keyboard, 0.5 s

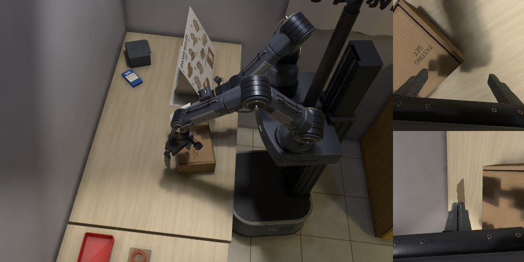R 48 1276 1018, -81 57 -11, 57 82 8, 0. L 4 1365 851, -3 100 -4, -67 -5 -74, 110. Base. Camera 1485, 5 81 58, 100 -6 0

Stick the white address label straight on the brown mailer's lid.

R> d53 f90 s31
